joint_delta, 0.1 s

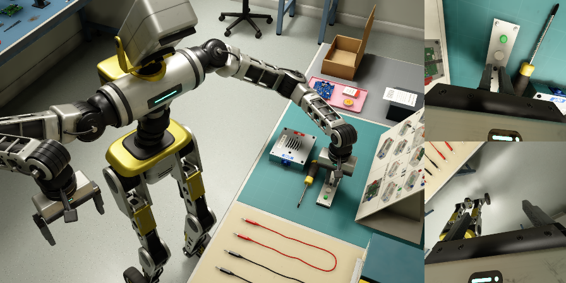R joints 10 111 13 112 119 -103 25, 310 -394 1199, 0 0 -100, 0 -100 0, 110. L joints 44 49 -43 81 61 -94 -48, 480 362 884, 0 0 -100, -92 -40 0, 15. Torso joints 468. Base. Camera 936 -515 2005, -54 45 -71, 65 76 -2

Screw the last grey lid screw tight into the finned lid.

L500500500500500500500485 B500500500
